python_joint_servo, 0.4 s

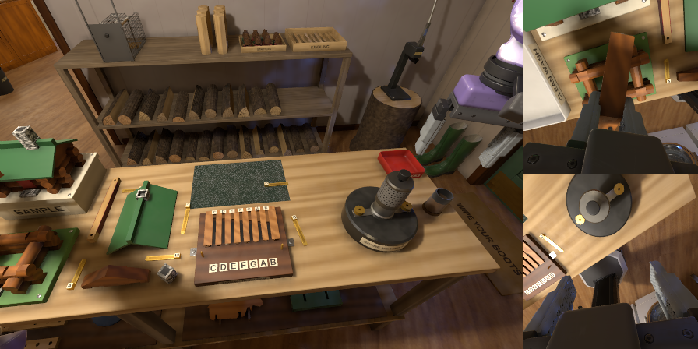R joints 169 20 9 93 7 -96 51, 482 -298 1209, 0 0 -100, -22 -97 0, 94. L joints 137 21 -66 65 60 -95 -57, 386 685 1125, 0 0 -100, -27 -96 0, 27. Torso joints 772. Base. Camera 130 8 1488, 68 7 -73, 10 -100 0
right.servo_j([2.949, 0.354, 0.155, 1.616, 0.126, -1.669, 0.892])
right.gripper.move(0.094)
left.servo_j([2.395, 0.371, -1.144, 1.132, 1.042, -1.657, -0.987])
left.gripper.move(0.027)
torso.move(0.772)
base.move(0.000, 0.000, 0.000)

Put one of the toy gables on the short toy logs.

right.servo_j([2.951, 0.358, 0.153, 1.619, 0.123, -1.667, 0.890])
left.servo_j([2.395, 0.366, -1.143, 1.135, 1.042, -1.657, -0.984])
left.gripper.move(0.018)
base.move(0.000, 0.000, 0.146)
